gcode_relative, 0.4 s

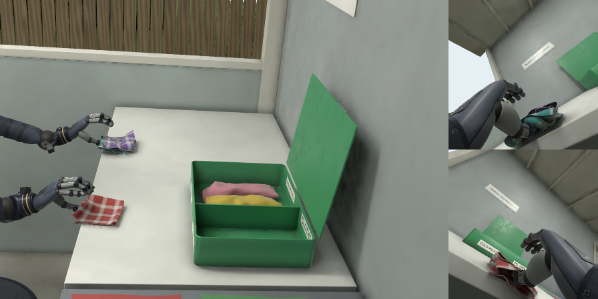R 443 -220 51, 94 -9 -32, 32 -3 95, 52, tips 15 14 124, 21 82 126, 4 80 125, -13 81 121, -26 82 111. L 498 263 57, 95 -9 -30, -30 3 -95, 64, tips 15 -7 124, 21 -86 125, 4 -86 125, -13 -85 121, -27 -82 109. Base. Camera 515 -1658 832, 20 90 -39, 98 -19 8

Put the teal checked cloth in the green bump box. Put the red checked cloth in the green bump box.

T1 G91 G1 X-1.0 Y-0.5 Z-4.4 A0.2 B0.9 C0.0 S38.8
T1 M100 (thumb) 0.1 4.0 0.0
T1 M100 (index) 0.0 -5.5 0.0
T1 M100 (middle) 0.0 -5.8 0.0
T1 M100 (ring) 0.0 -5.7 0.0
T1 M100 (little) -0.1 4.7 -0.4
T2 G91 G1 X4.7 Y-0.9 Z-6.1 A0.8 B10.5 C0.1 S49.8
T2 M100 (thumb) 0.0 -3.9 0.0
T2 M100 (index) 0.0 5.7 0.0
T2 M100 (middle) 0.0 5.7 0.0
T2 M100 (ring) 0.0 5.1 0.0
T2 M100 (little) 0.1 5.9 0.1
